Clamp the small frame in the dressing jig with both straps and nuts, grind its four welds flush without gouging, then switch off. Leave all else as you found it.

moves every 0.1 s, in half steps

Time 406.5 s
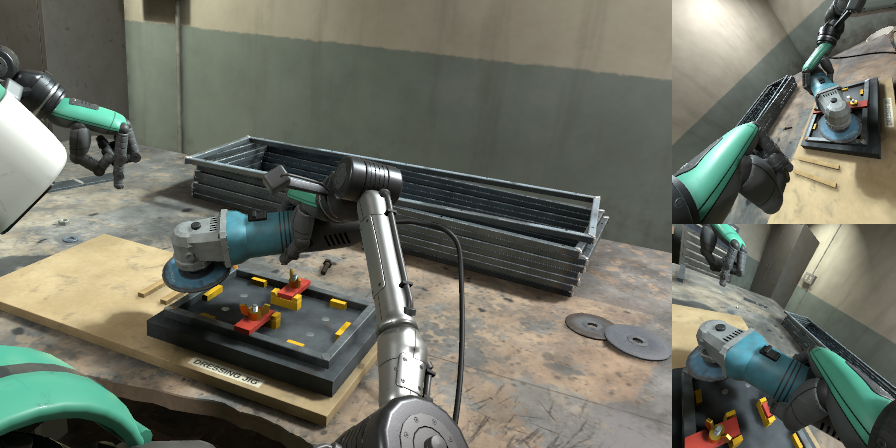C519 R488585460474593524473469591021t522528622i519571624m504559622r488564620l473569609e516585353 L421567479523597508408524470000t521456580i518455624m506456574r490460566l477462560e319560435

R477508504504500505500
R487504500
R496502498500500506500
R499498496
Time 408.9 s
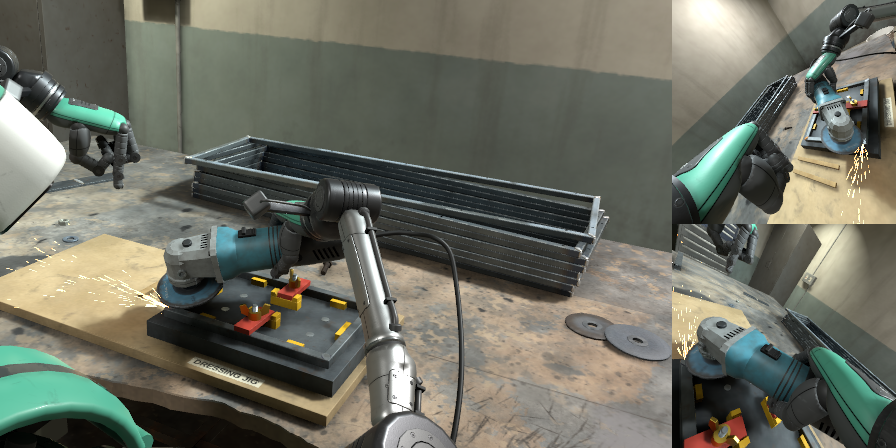C519 R486590461480594527472468590020t523529622i519571624m504558621r488564620l473569609e516588352 L421567479523597508408524470000t521456580i518455624m506456574r490460566l477462560e319560435

hold
hold
hold
hold
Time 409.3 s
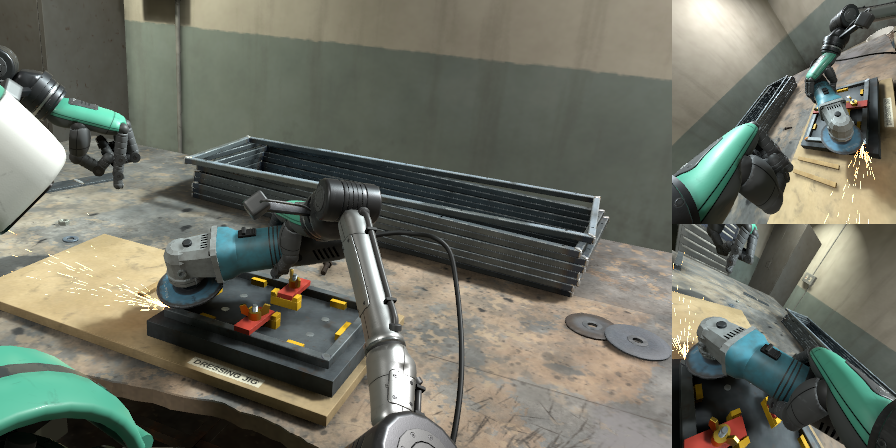C519 R486590461480594527472468590020t523529622i519571624m504558621r488564620l474568609e516588352 L421567479523597508408524470000t521456580i518455624m506456574r490460566l477462560e319560435

R500490497
R502490496e506494495
R503490495502500499500
R506490495
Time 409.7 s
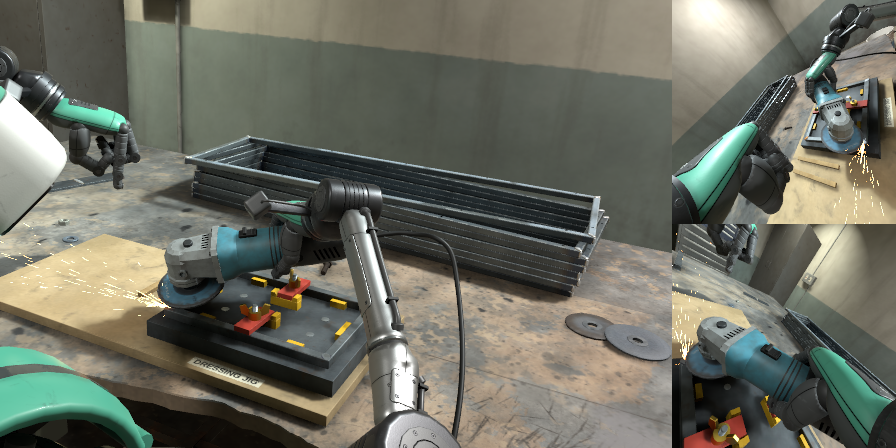C519 R487590461480594527472468590020t523529622i519571624m504558621r488564620l474568609e517587351 L421567479522597508408524470000t521456580i518455624m506456574r490460566l477462560e319560436

R506490498
R504490499
R503494500
hold
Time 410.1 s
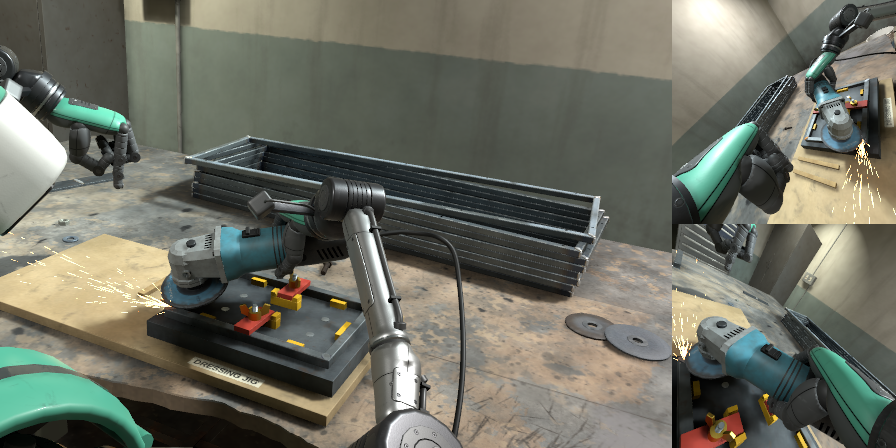C519 R488590461481594527472468590020t523529622i519571624m504558621r488564620l474568609e517587351 L421567479523597508408524470000t521456580i518455624m506456574r490460566l477462560e319560436

R500494497502500499500t499533486i502479495
hold
hold
R499490498
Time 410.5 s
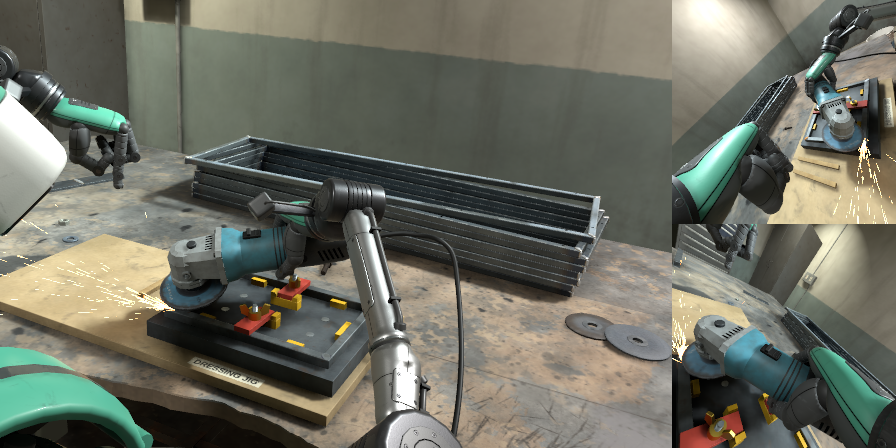C519 R488591461481594527471468590020t524529622i521571624m504558621r488564620l474568609e517587351 L421567479523597508408524470000t521456580i518455624m506456574r490460566l477462560e319560436

hold
hold
hold
hold
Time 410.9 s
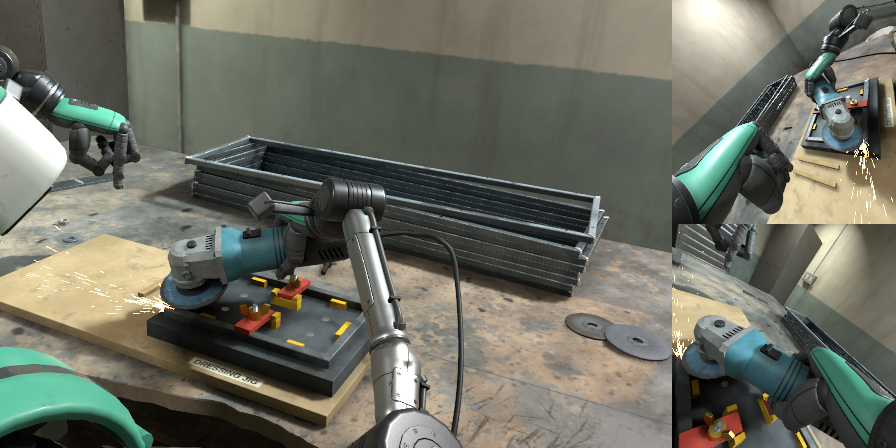C519 R488591461481594527471468590020t524529622i521571624m504558621r488564620l474568609e516587351 L421567479523597508408524470000t521456580i518455624m506456574r490460566l477462560e319560436

hold
hold
hold
hold
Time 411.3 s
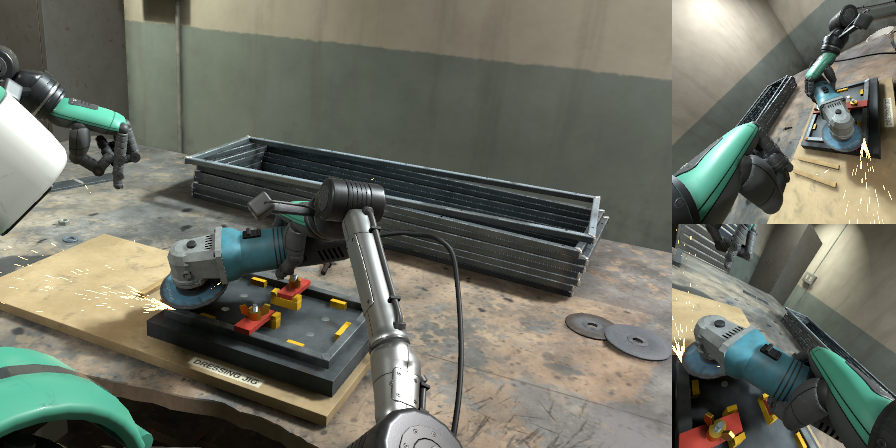C519 R488591461481594527471468590020t524529622i521571624m504557621r488564620l474568609e516587351 L421567479523597508408524470000t521456580i518455624m506456574r490460566l477462560e319560436

hold
R496492495
hold
R495492494
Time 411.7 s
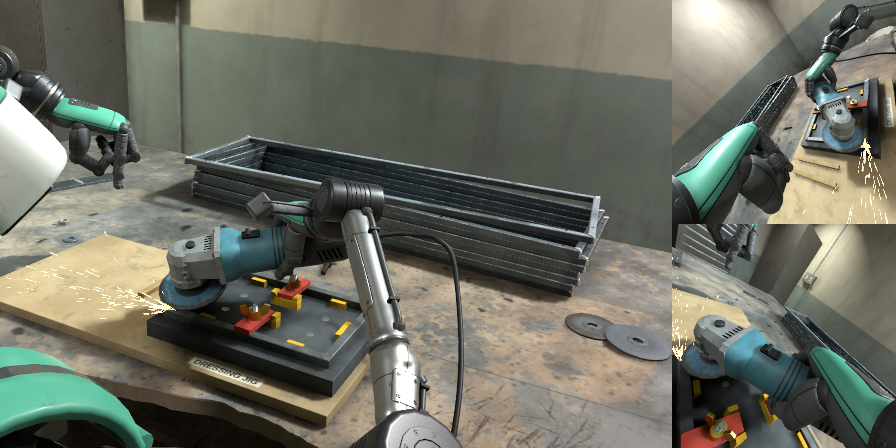C519 R488591461481594527471468590020t524529622i521571624m504557621r488564620l474568609e517587351 L421567479523597508408524470000t521456580i518455624m506456574r490460566l477462560e319560436

R495490494
R495490494
R496490495
R496492495
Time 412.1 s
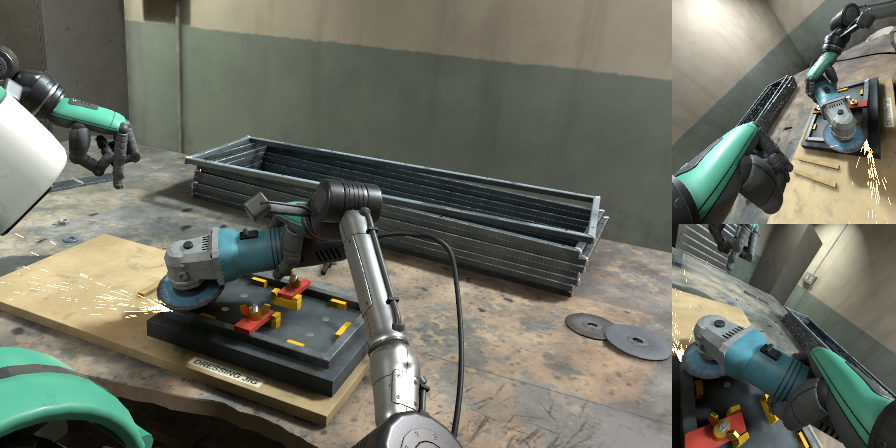C519 R487591460481594527471468590020t524529622i521571624m504557621r488564620l474568609e517587351 L421567479523597508408524470000t521456580i518455624m506456574r490460566l477462560e319560436

hold
hold
hold
R499490498503500497500
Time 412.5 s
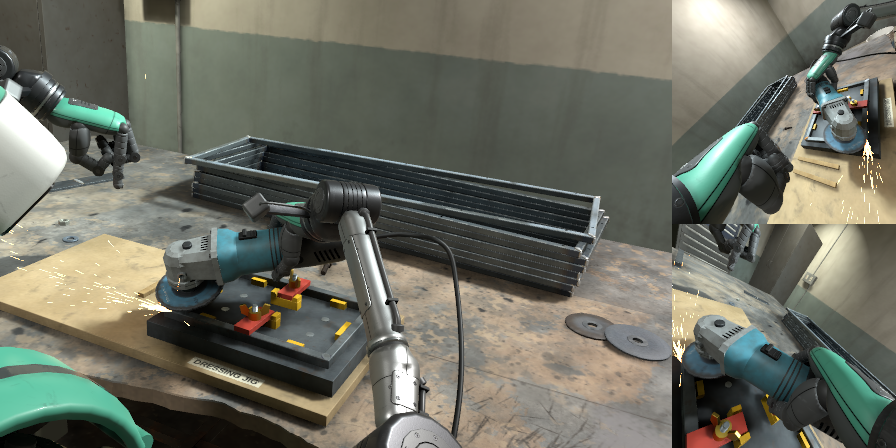C519 R487591460481594527471468590020t524529622i521571624m504557621r488564620l474568609e517587351 L421567479523597508408524470000t521456580i518455624m506456574r490460566l477462560e319560436

hold
hold
hold
hold
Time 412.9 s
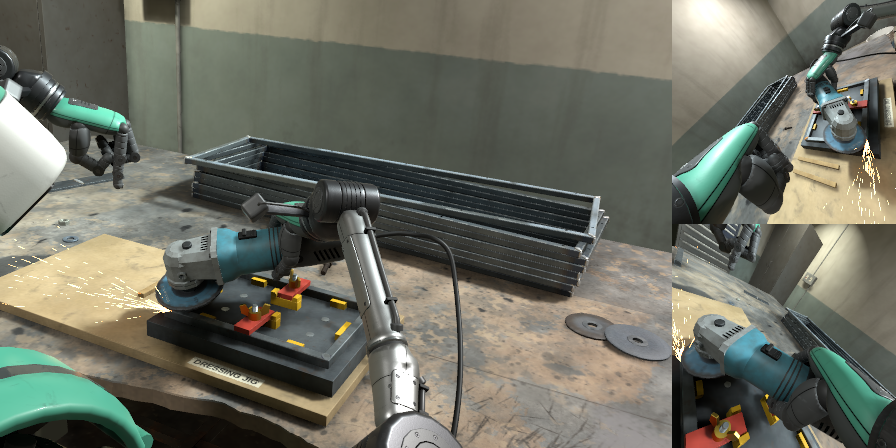C519 R487591460482594528471468590020t524529622i521571624m504557621r488564620l474568609e517587351 L421567479523597508408524470000t521456580i518455624m506456574r490460566l477462560e319560436

hold
hold
hold
hold
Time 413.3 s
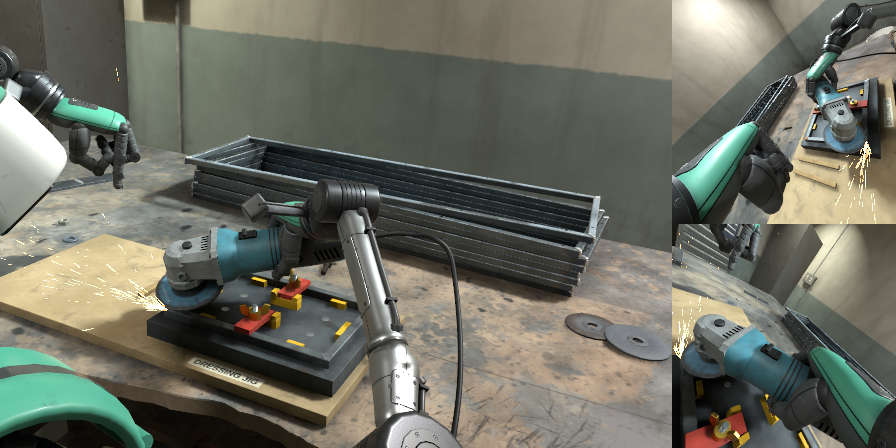C519 R487591460482594528471468590020t524529622i521571624m504557621r488564620l474568609e517587351 L421567479523597508408524470000t521456580i518455624m506456574r490460566l477462560e319560436

hold
Rt498533486l502499500
R500492500501500502500
R501492502
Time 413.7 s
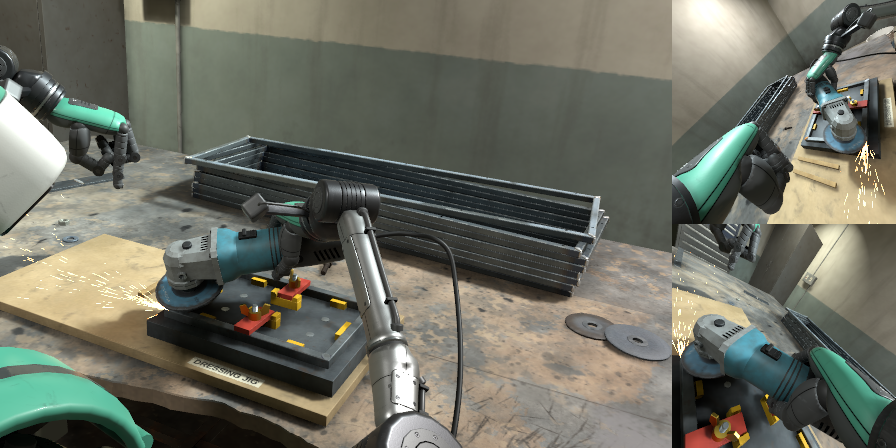C519 R487591460482594528471468590020t523529622i521571624m504557621r488564620l475569609e517587351 L421567479523597508408524470000t521456580i518455624m506456574r490460566l477462560e319560436

R504490502
R503490500
R502490499i499479494l500499500
R502492499
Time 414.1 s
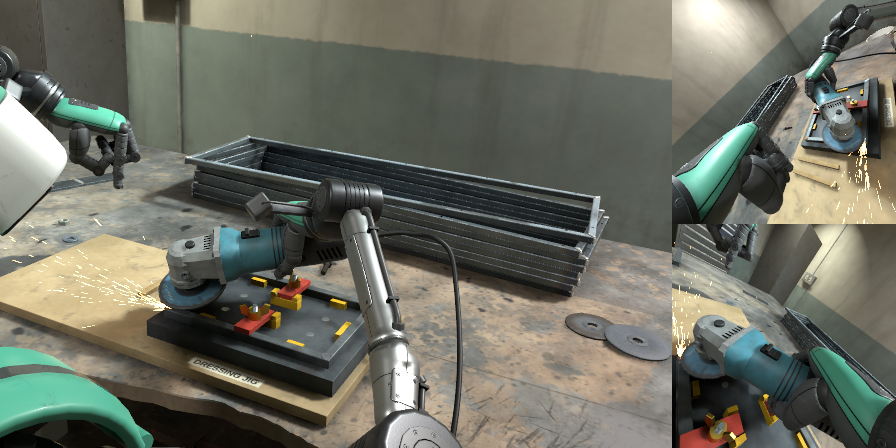C519 R488591461481594528471468590020t523529622i521571624m504557621r488564620l475569609e516587351 L421567479523597508408524470000t521456580i518455624m506456574r490460566l477462560e319560436

hold
hold
hold
hold
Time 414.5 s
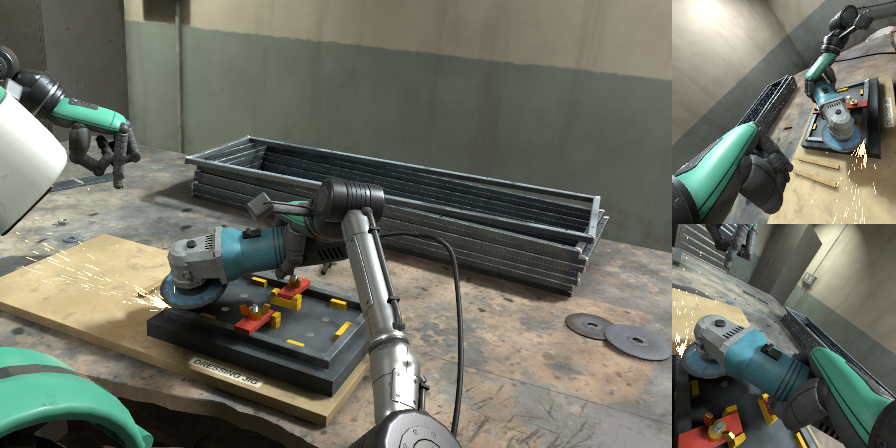C519 R488591461481594528472468590020t523529622i520570624m504557621r488564620l475569609e516587351 L421567479523597508408524470000t521456580i518455624m506456574r490460566l477462560e319560436

hold
hold
hold
hold
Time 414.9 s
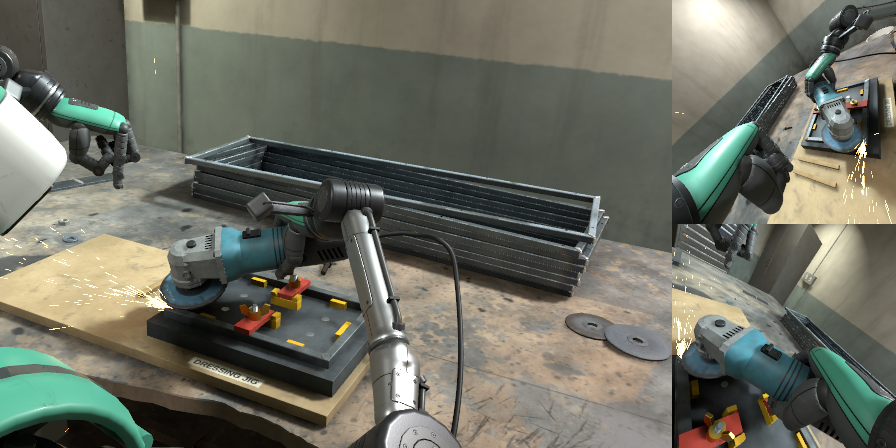C519 R488591461481594528472468590020t523529622i520570624m504557621r488564620l475569609e516587351 L421567479523597508408524470000t521456580i518455624m506456574r490460566l477462560e319560436

hold
hold
hold
hold
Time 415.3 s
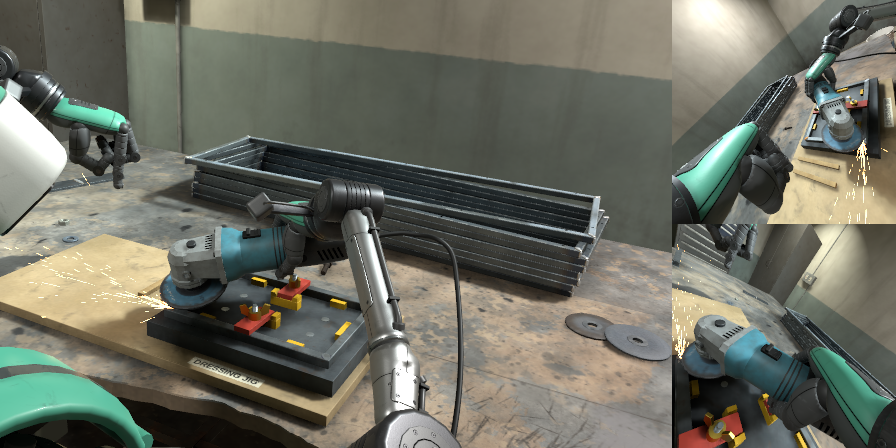C519 R488591461481594528472468590020t523529622i520570623m504557621r488564620l475569609e516587351 L421567479523597508408524470000t521456580i518455624m506456574r490460566l477462560e319560436

R497490497
R496490495i500480495l499499500
hold
R495492494
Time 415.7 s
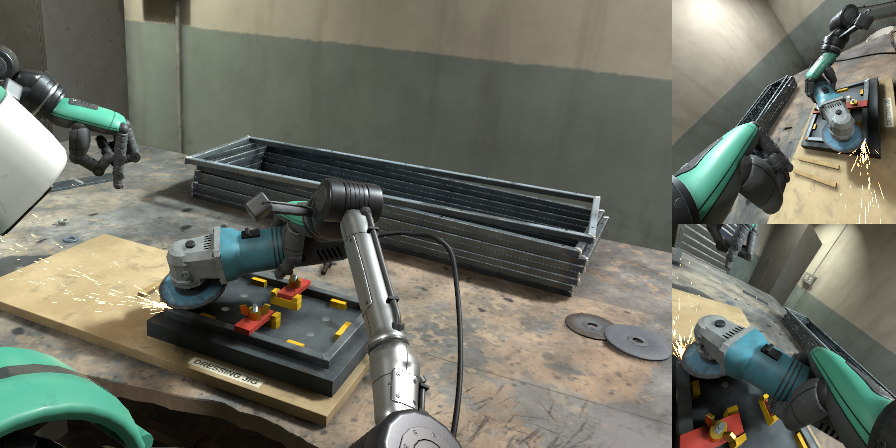C519 R488591461482594528472468590020t523529622i520570624m504557621r488564620l473569609e517587351 L421567479523597508408524470000t521456580i518455624m506456574r490460566l477462560e319560436

R495492494
R493492495l501498500
R496490495
R496490495
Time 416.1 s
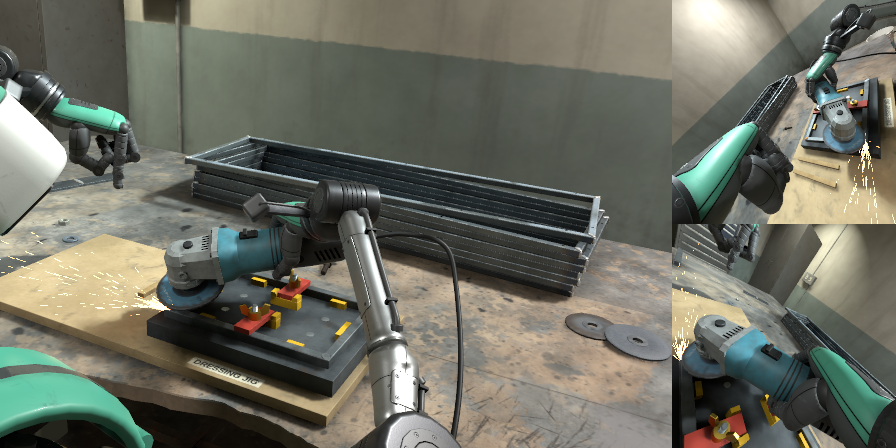C519 R487591460481594528471468590020t523529622i520571624m504557621r488564620l473569609e517587351 L421567479523597508408524470000t521456580i518455624m506456574r490460566l477462560e319560436

R496490495
R496490495501498502500
R496490498501498504500
R497488500500500506500
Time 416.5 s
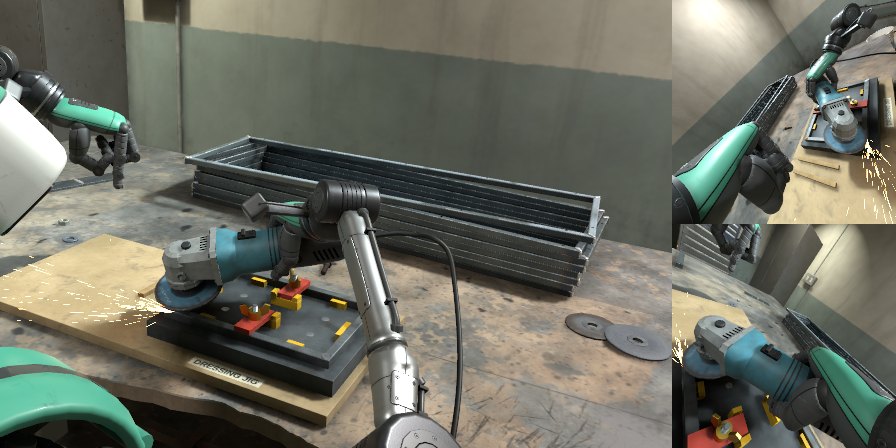C519 R486591460480594528471468590020t523529622i520571624m504557621r488564620l474569609e517587351 L421567479523597508408524470000t521456580i518455624m506456574r490460566l477462560e319560436

R497484500499500508500
R496480498499500508500
R496476498499500508500
R497470497499500508500
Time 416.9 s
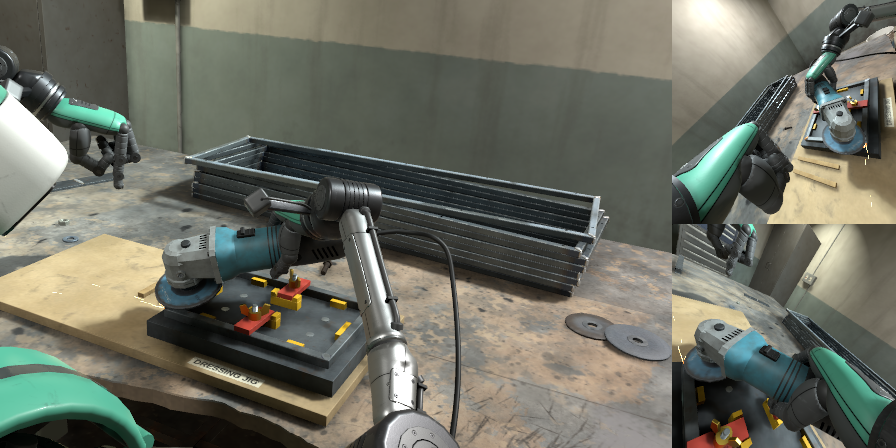C519 R486590461478594526472468591021t522528622i520571624m504557621r488564620l474569609e516587352 L421567479523597508408524470000t521456580i518455624m506456574r490460566l477462560e319560436

R508464494
R518462487
R525462486
R524460485
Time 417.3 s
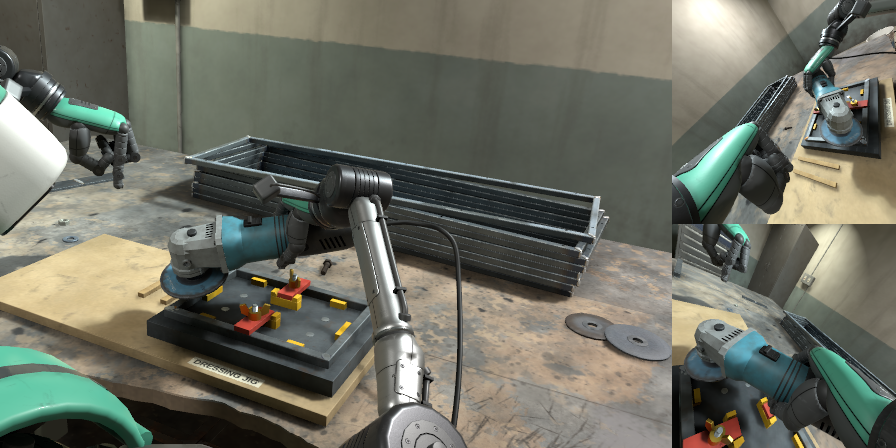C519 R489585460477594527473468591021t522528622i520571624m504557621r488564620l474569609e517585352 L421567479523597508408524470000t521456580i518455624m506456574r490460566l477462560e319560436

R515470490
R505480493499498508500
hold
hold
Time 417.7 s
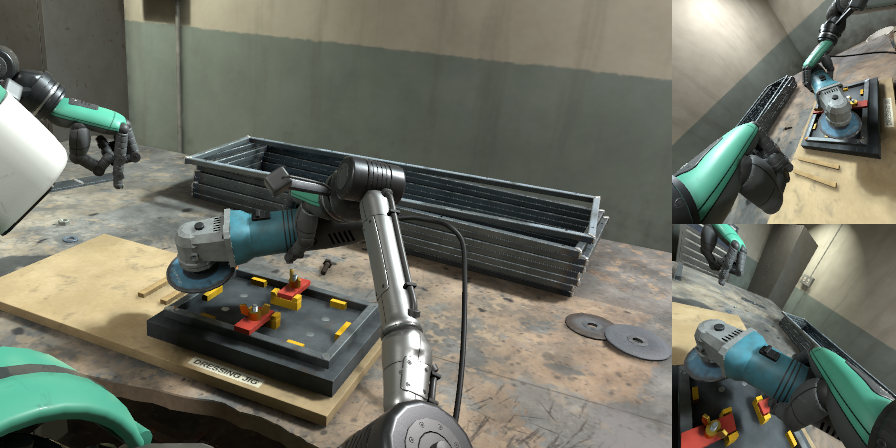C519 R491583459476593526473467591021t521528622i520571624m504557621r488564620l474569609e517584351 L421567479523597508408524470000t521456580i518455624m506456574r490460566l477462560e319560436

R499486496498500507500t501535485m500501500l499498500
hold
hold
hold
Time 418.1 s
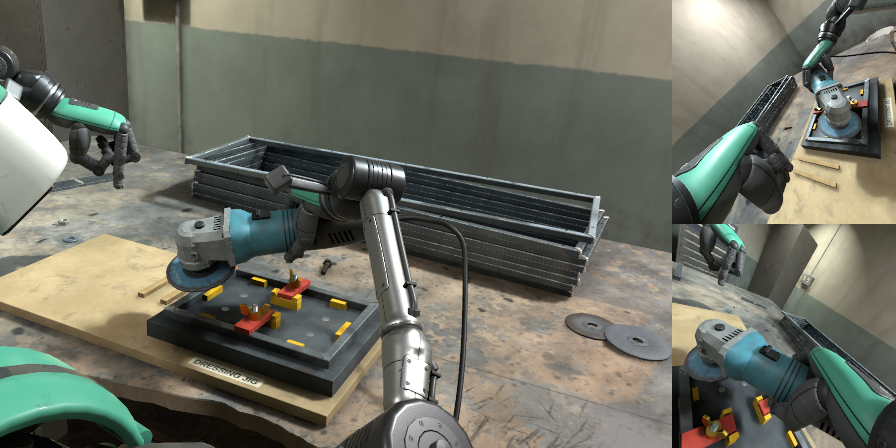C519 R491583459475593526473468591021t522528622i520571624m504559621r488564620l473569609e517584352 L421567479523597508408524470000t521456580i518455624m506456574r490460566l477462560e319560436

R499488496499500508500
hold
hold
R499486496
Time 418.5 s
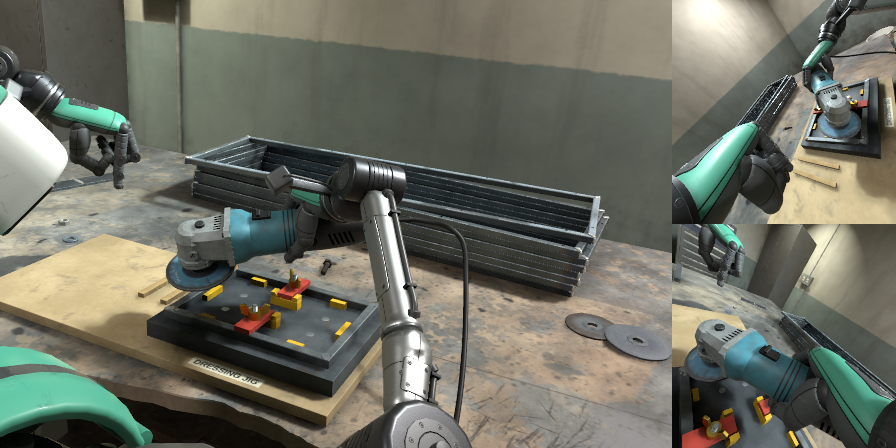C519 R491583459475593526474468591021t522528622i520571624m504559621r488564620l473569609e517584352 L421567479523597508408524470000t521456580i518455624m506456574r490460566l477462560e319560436

hold
hold
hold
hold
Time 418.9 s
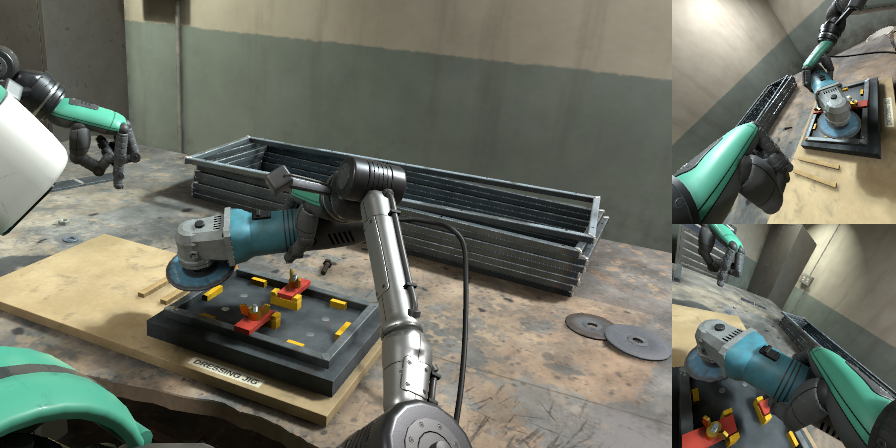C519 R491583459475593526474468591021t522528622i520571624m504559621r488564620l473569609e517584352 L421567479523597508408524470000t521456580i518455624m506456574r490460566l477462560e319560436

hold
hold
Rt502535485m500499500
hold
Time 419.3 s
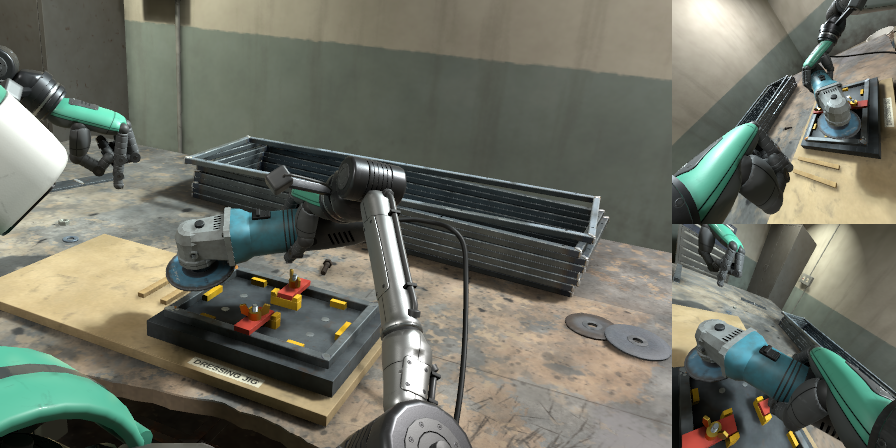C519 R491583459475593526474468591021t522528622i520571624m504559621r488564620l473569609e517584352 L421567479523597508408524470000t521456580i518455624m506456574r490460566l477462560e319560436

hold
hold
hold
hold
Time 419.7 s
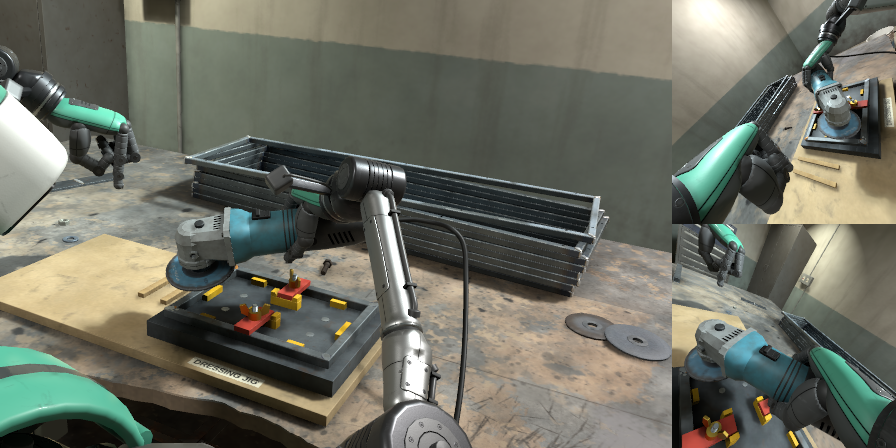C519 R491583459475593526474468591021t522528622i520571624m504558622r488564620l473569609e517584352 L421567479523597508408524470000t521456580i518455624m506456574r490460566l477462560e319560436

hold
hold
hold
hold
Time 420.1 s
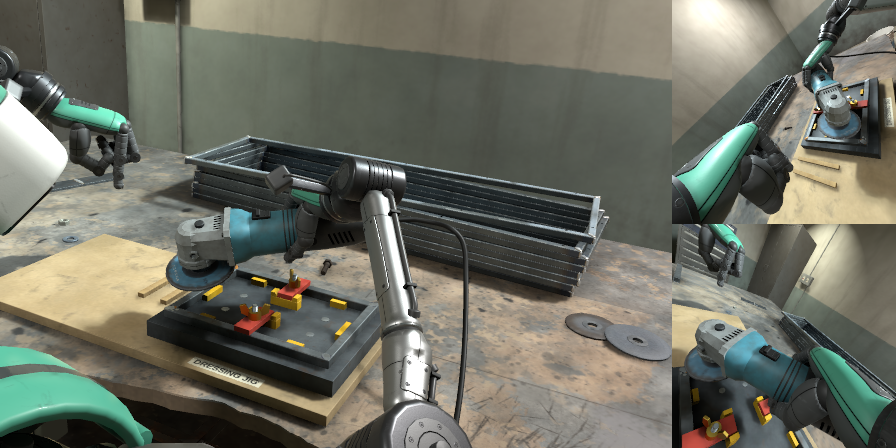C519 R491583459475593526474468591021t522528622i520571624m504558622r488564620l473569609e517584352 L421567479523597508408524470000t521456580i518455624m506456574r490460566l477462560e319560436

hold
hold
hold
hold
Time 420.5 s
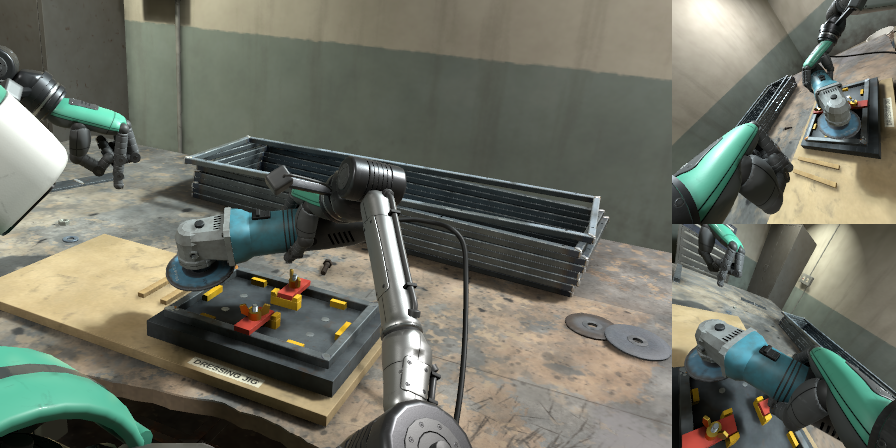C519 R491583459475593526474468591021t522528622i520571624m504558622r488564620l473569609e517584352 L421567479523597508408524470000t521456580i518455624m506456574r490460566l477462560e319560436

hold
hold
Rt503535485
hold
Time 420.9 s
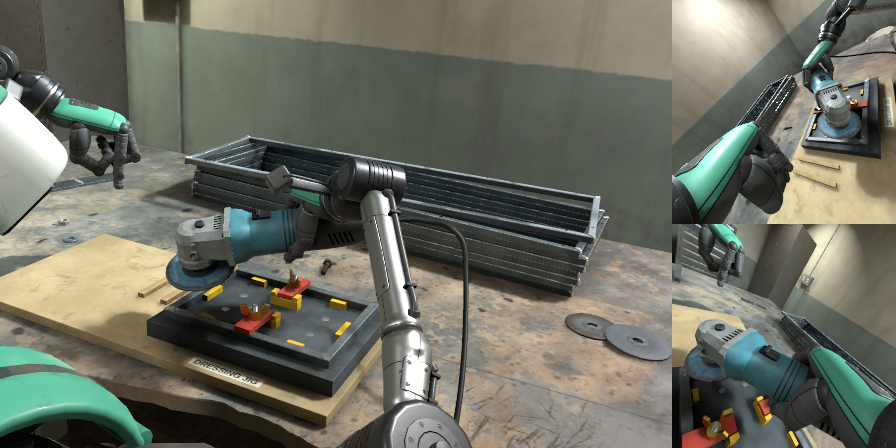C519 R491583459475593526474468591021t522528622i520571624m504558622r488564620l473569609e517584352 L421567479523597508408524470000t521456580i518455624m506456574r490460566l477462560e319560436

hold
hold
hold
hold
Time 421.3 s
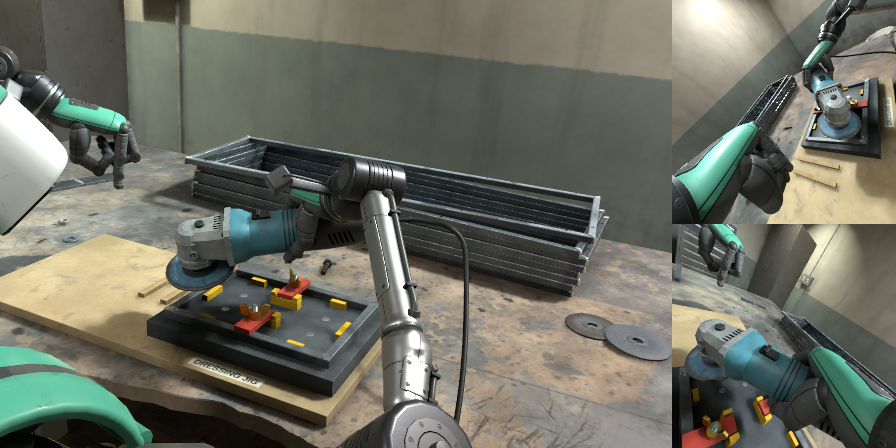C519 R491583459475593526474468591021t522528622i520571624m504558622r488564620l473568609e517584352 L421567479523597508408524470000t521456580i518455624m506456574r490460566l477462560e319560436

hold
hold
hold
hold
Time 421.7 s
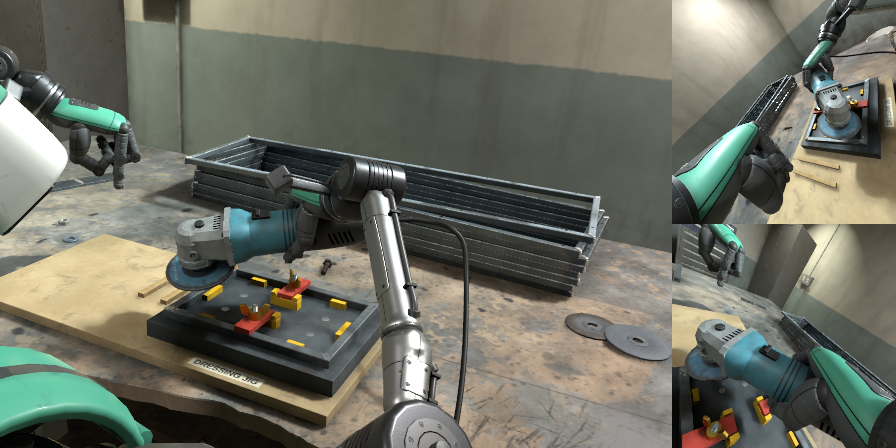C519 R491583459475593526474468591021t522528622i520571624m504558622r488564620l473568609e517584352 L421567479523597508408524470000t521456580i518455624m506456574r490460566l477462560e319560436

R486496502
R472506508501498504500
R468512509
R477508507
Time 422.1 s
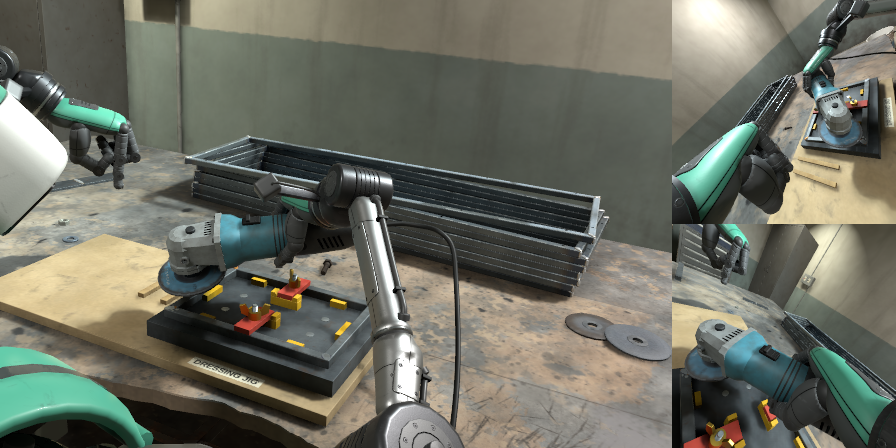C519 R487586461475593526473467591021t522528622i520571624m504558622r488564620l473568609e516586353 L421567479523597508408524470000t521456580i518455624m506456574r490460566l477462560e319560436

R487504500
R496502498
R499498496
R499494496
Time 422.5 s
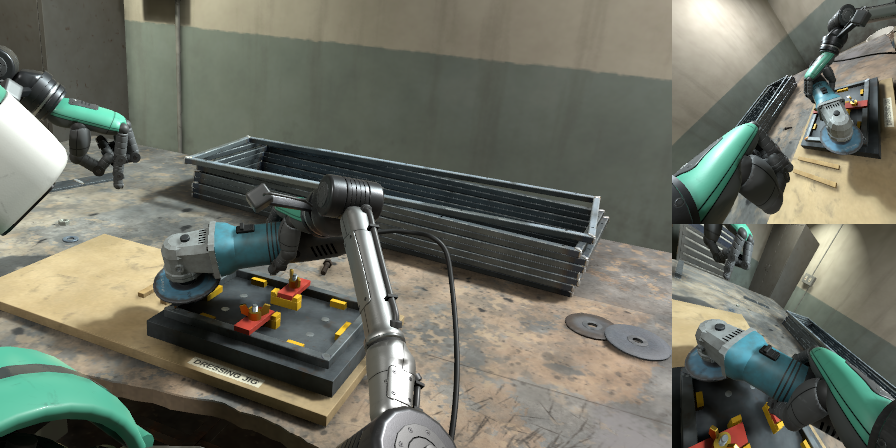C519 R485590462475593526473467591021t522528622i520571624m504558622r488564620l473568609e515587353 L421567479523597508408524470000t521456580i518455624m506456574r490460566l477462560e319560436

R499492496501500504500
R499490496
R500490494501500504500
R503490492501500502500
